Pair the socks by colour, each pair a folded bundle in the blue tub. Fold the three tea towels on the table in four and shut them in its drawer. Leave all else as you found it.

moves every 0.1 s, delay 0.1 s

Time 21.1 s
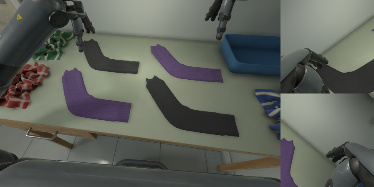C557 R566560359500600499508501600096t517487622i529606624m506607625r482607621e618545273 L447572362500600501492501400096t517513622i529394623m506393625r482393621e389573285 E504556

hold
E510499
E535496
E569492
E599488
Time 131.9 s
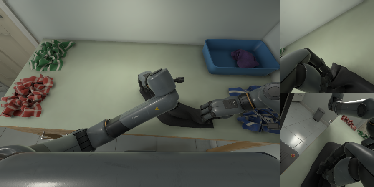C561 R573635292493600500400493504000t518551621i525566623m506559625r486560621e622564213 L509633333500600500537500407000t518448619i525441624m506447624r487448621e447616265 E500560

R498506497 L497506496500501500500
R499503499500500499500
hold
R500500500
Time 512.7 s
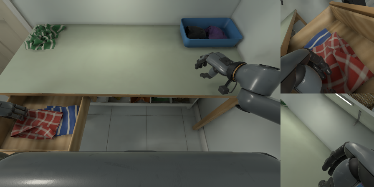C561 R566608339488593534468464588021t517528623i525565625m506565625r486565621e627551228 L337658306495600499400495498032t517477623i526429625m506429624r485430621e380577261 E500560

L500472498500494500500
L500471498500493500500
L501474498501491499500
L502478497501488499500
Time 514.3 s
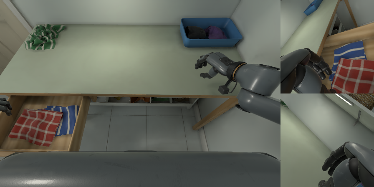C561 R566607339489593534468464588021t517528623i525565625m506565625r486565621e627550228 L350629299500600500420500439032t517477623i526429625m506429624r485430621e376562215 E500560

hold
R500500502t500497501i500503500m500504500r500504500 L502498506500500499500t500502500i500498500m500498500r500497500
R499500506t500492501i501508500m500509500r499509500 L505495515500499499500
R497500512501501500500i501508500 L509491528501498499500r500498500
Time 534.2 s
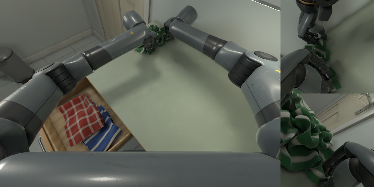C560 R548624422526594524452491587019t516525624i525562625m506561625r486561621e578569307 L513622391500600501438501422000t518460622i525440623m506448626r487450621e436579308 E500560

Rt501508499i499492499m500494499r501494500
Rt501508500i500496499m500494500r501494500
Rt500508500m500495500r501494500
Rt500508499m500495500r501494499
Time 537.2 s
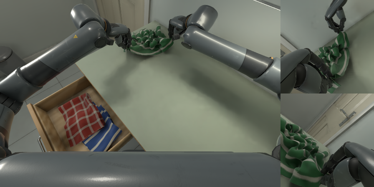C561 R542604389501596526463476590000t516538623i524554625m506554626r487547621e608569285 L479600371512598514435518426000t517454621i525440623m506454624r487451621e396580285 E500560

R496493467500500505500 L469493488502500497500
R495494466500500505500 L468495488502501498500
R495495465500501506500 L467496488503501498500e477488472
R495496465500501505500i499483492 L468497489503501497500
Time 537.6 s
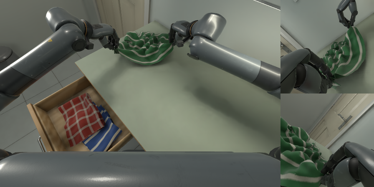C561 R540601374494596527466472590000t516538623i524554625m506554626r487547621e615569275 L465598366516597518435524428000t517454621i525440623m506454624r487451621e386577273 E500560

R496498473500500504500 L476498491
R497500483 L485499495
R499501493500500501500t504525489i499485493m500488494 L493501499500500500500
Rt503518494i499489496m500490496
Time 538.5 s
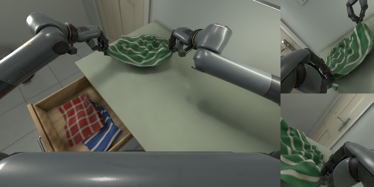C561 R538601366490596528468471590000t516537624i524554625m506554626r487547621e618570270 L458597364518596520435527429000t517454621i525440623m506454624r487451621e381574267 E500560

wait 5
B497500496
B493500487
B487500477
R502498498 B481500468
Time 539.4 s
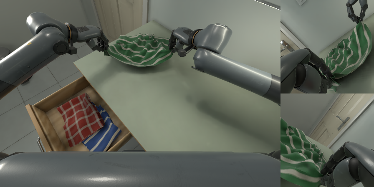C561 R538601366490596528468471590000t516537624i524554625m506554626r487547621e619569267 L458598364518596519435527429000t517454621i525440623m506454624r487451621e382574267 E500560

L502499498 B475501461
R501499498 B471501455
L501499499 B467501448
B464501442
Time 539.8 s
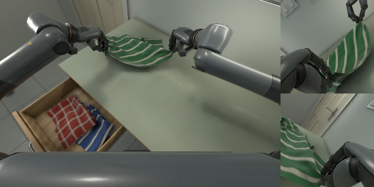C561 R538601366490596528468471590000t516538624i524554625m506553626r487547621e618569269 L458598364518596519435526429000t517454621i525440623m506454624r487451621e381574267 E500560

R501499499 B461501435
B459502430
B458502425
R500499499500501500500 B458502424
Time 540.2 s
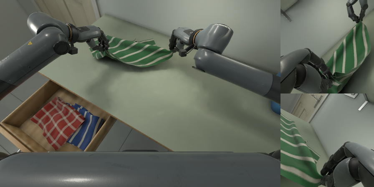C561 R539601366490596528468471590000t515538624i524554625m506553626r487547621e619569263 L458597364518596519435526429000t517454621i525440623m506454624r487451621e383574268 E500560

L500500500 B459502426
B460502427
B462502431
B465501436
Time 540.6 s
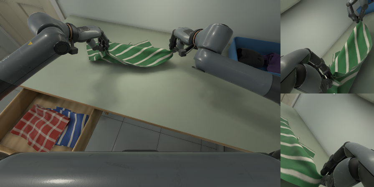C561 R539601366490596528468471590000t515538623i524554625m506553626r487547621e619569264 L458597364518596520435526429000t517454621i525440623m506454624r487451621e382574268 E500560

B469501443
B473501450
L498500501 B478501458
R499501501 Lm500507496 B484500469
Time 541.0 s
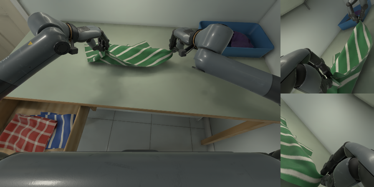C560 R539601366490596528468470590000t515538623i524553625m506553626r487547621e618569267 L458597364518596520435527429000t517454621i525440623m506454624r487451621e382574268 E500560

B489500479
R498501501 L498502501 B495500489
R498500501 L498501500 B494500495
R499500501500499500500 B484500498
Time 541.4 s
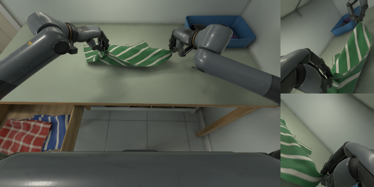C561 R538601366490596528468471590000t515538623i524553625m506553626r487547621e618570269 L458598364518596519435526429000t517454621i525440623m506454624r487451621e381574266 E500560

R500499499 B470500499
B458500501
B448500503
B442500503
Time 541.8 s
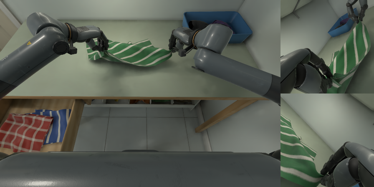C561 R538601366490596528468470590000t515538623i524553625m506553626r487547621e617569270 L458597364518596519435526429000t517454621i525440623m506454624r487451621e381574267 E500560

B440499502
L500500500 B443499502
B449499501
B459500499
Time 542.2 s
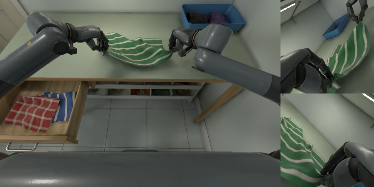C560 R538600366490595528468470590000t515538623i524553625m506553626r487547621e618570268 L458597364518596520435527429000t517454621i525440623m506454624r487451621e381574265 E500560

B472500499
B486500500
hold
hold
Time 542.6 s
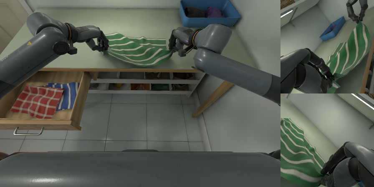C560 R538600366490595528468470590000t515538623i524553625m506553626r487547621e617570270 L458597364518596520435527429000t517454621i525440623m506454624r487451621e381574267 E500560

hold
hold
hold
hold
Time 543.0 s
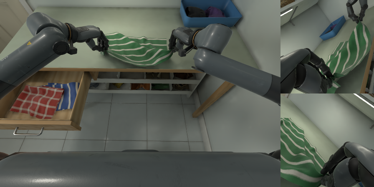C560 R538601366490595528468470590000t515538623i524553625m506553626r487547621e617570270 L458597364518596520435527429000t517454621i525440623m506454624r487451621e381574267 E500560

hold
hold
hold
R501494499 L500495499
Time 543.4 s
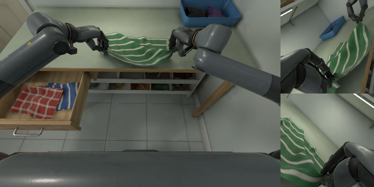C561 R538601366490596528468470590000t515538623i524553625m506553626r487547621e618569269 L458597364518596520435527429000t517454621i525440623m506454624r487451621e381574267 E500560

R502487499 L499488500
R504476499500499500500 L498478500
R505467498500498500500 L498470499501500499500
R506463497 L497465498
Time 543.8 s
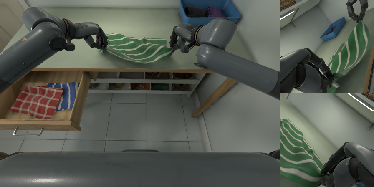C561 R539593365489595528467470590000t515538623i524553625m506553626r487547621e619564269 L457591364518596520435527429000t517454621i525440623m506454624r487451621e380571267 E500560

R506462496500499500500 L497465497
R505463495500498500500 L497466497
R505464495 L497466498501500499500
R505465494499499500500 L498466497
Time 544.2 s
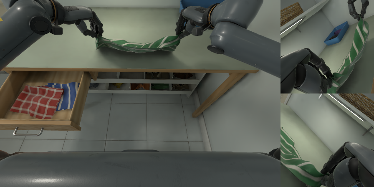C561 R542575364489595528465470589000t515538623i524553625m506553626r487547621e622554268 L456574363519596521435529429000t517454621i525440623m506454624r487451621e379565269 E500560

R505465493499499500500 L498466496
R504463492e504476494 L497464494
R504462490501500500500 L497463492501501499500
R504463487 L498463490
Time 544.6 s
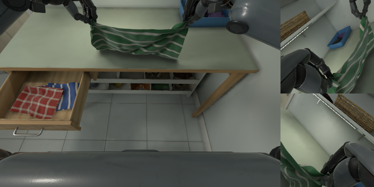C561 R544561361488596527464470588000t515538623i524553625m506553626r487547621e623544266 L455560361520596522435529430000t517454621i525440623m506454624r487451621e378559270 E500560

R504466485 L498465488
R504472485 L499471487
R502479485501500500500 L499478487
R501485485 L499485486
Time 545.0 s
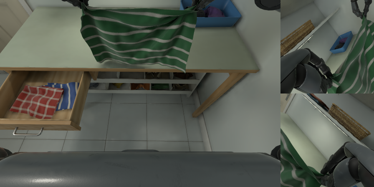C561 R545547355488595528464469588000t515538623i524553625m506553626r487547621e624536260 L454546355521595523435530430000t517454621i525440623m506454624r487451621e378554270 E500560

R500490486 L499490486
R500494489 L500494489
R500498493 L500497493
R500500497499500500500 L500500497
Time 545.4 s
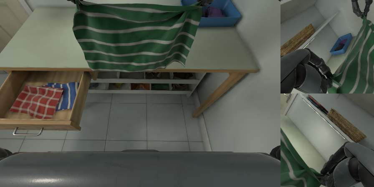C560 R545544349489595529464469588000t515538623i524553625m506553626r487547621e624532255 L454542350521595523435530430000t517454621i525440623m506454624r487451621e377553268 E500560

hold
hold
hold
hold
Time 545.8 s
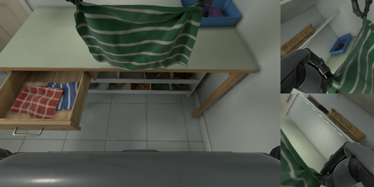C561 R545544349489595528464469588000t515538623i524553625m506553626r487547621e624532255 L454542350521595522435530430000t517454621i525440623m506454624r487451621e376553268 E500560

hold
hold
hold
hold
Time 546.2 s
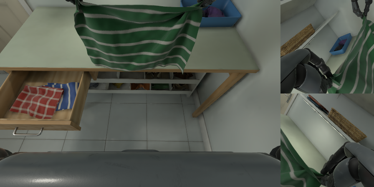C561 R545544349489595528464469588000t515538623i524553625m506553626r487547621e624532255 L454542350521595522435530430000t517454621i525440623m506454624r487451621e376553268 E500560

hold
hold
hold
hold
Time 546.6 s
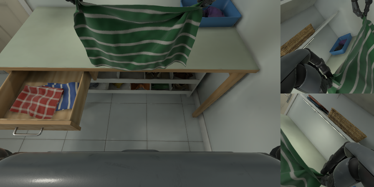C561 R545544349489595528464469588000t515538623i524553625m506553626r487547621e624532255 L454542350521595522435530430000t517454621i525440623m506454624r487451621e376553268 E500560

hold
hold
hold
hold
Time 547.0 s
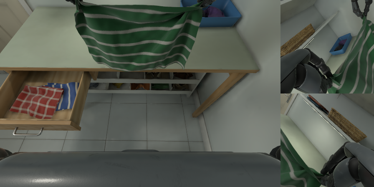C561 R545544349489595528464469588000t515538623i524553625m506553626r487547621e624532255 L454542350521595522435530430000t517454621i525440623m506454624r487451621e376553268 E500560

hold
hold
hold
hold
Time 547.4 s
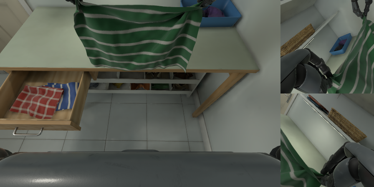C561 R545544349489595528464469588000t515538623i524553625m506553626r487547621e624532255 L454542350521595522435530430000t517454621i525440623m506454624r487451621e376553268 E500560

hold
hold
hold
hold
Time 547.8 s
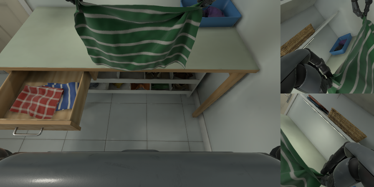C561 R545544349489595528464469588000t515538623i524553625m506553626r487547621e624532255 L454542350521595522435530430000t517454621i525440623m506454624r487451621e376553268 E500560

hold
hold
hold
hold
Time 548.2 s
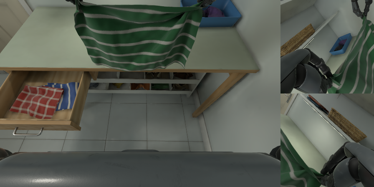C561 R545544349489595528464469588000t515538623i524553625m506553626r487547621e624532255 L454542350521595522435530430000t517454621i525440623m506454624r487451621e376553268 E500560

hold
hold
hold
hold
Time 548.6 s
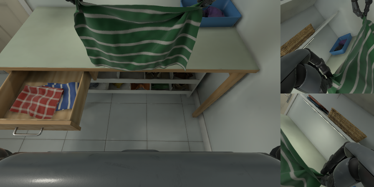C561 R545544349489595528464469588000t515538623i524553625m506553626r487547621e624532255 L454542350521595522435530430000t517454621i525440623m506454624r487451621e376553268 E500560

hold
hold
hold
hold
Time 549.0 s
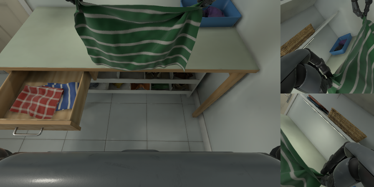C561 R545544349489595528464469588000t515538623i524553625m506553626r487547621e624532255 L454542350521595522435530430000t517454621i525440623m506454624r487451621e376553268 E500560

hold
hold
hold
hold
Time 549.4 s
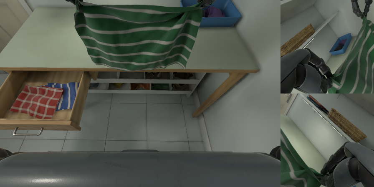C561 R545544349489595528464469588000t515538623i524553625m506553626r487547621e624532255 L454542350521595522435530430000t517454621i525440623m506454624r487451621e376553268 E500560

hold
hold
hold
hold
R501500497 L500500496
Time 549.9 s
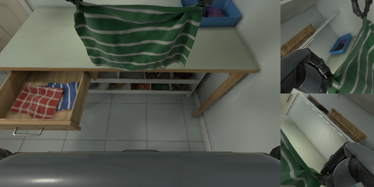C561 R545544349489595528464469588000t515538623i524553625m506553626r487547621e624532255 L454542350521595522435530430000t517454621i525440623m506454624r487451621e376553268 E500560

R502501493498500500500 L500501493499500501500
R502504487496500499500 L499504487497499503500
R502507484495500498500 L499507484496500504500
R502511486495500497500 L500511486496500504500e496495490
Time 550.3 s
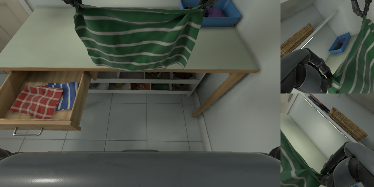C561 R546545344490597524463474589000t515538623i524553625m506553626r487547621e624527250 L454544345517597519434525429000t517454621i525440623m506454624r487451621e375552265 E500560

R502513491495500497500t503516495i499491496 L500513491496500503500e498497494
R501519496496500499500t503514495i499492496 L500519496497500503500e498502494
R501523500497500500500 L500523499498500502500
R500520501i499492497 L500520500
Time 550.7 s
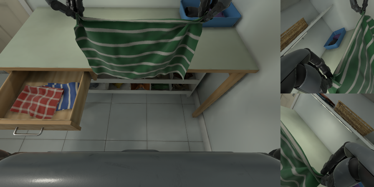C561 R546552341492598519463480591000t515538623i524554625m506553626r487547621e623524247 L454551342513598515433520428000t517454621i525440623m506454624r487451621e375553262 E500560

R499516500 L500515500
R500514500500500499500e502505501 L500514499
R499513500499499499500e506529514 L500513499499500500500
R499513500e509570528 L500513500
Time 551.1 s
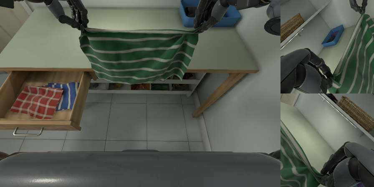C560 R546559342493598518463481591000t515538623i524554625m506553626r487547621e625530249 L454558342513598514433519428000t517454621i525440623m506454624r487451621e374556260 E500560

R501513501e500596536 L500513501500500501500
R502512501t503517494i499490496m500492496e484600536 L501512501500500501500
R500511500t504520493i499488496m500491496e471587532 L500511500
R499511499t504522491i499487494m500490495e465571524 L499512499
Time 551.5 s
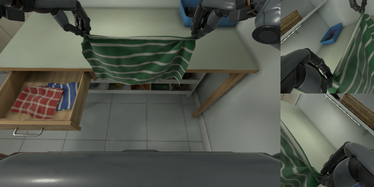C561 R546566342492598517462481591000t515538623i524554625m506553626r487547621e619571263 L454564342512598514433518428000t517454621i525440623m506454624r487451621e374557259 E500560

R499511499t504525490i499485494e468551516 L499512499
R499512501t505529487i499483492m500488494e476534508 L500512501
R500516504t504525490i499486494m500489495e487520498 L500515504
R500519510501500500500t503517494i499490496m500491496 L500519510501500499500
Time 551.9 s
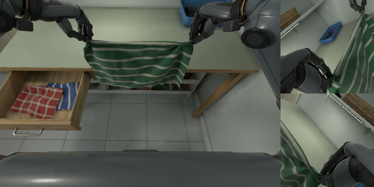C561 R546570342492598517462481591000t515538623i524553625m506553626r487547621e609588266 L454569343512598514433519428000t517454621i525440623m506454624r487451621e374559258 E500560

R500518521502500500500t503514495i499492496m500492496 L500519521502500498500
R500517531503500501500i499491497 L500517531502500498500
R500515538504500501500t503517494i499490496 L500516537502500498500
R500515538503500501500t503519493i499488495m500491495 L500515538503500498500
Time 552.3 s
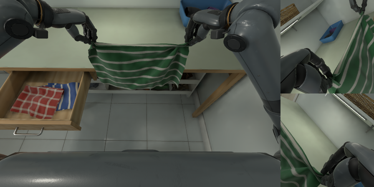C561 R546579354492598520463478590000t515538624i524554625m506553626r487547621e607590267 L454578355515598516434522428000t517454621i525440623m506454624r487451621e377564264 E500560

R500514535503500502500t504522491i499487494m500490495 L500514535503500498500
R500514532504500502500t504525490i499485494m500489495 L500514532503500498500
R500513532505501502500t505528488i499484493m500488494 L500514532504500498500
R500514532504500502500t505529487i499483492 L500514532504500497500
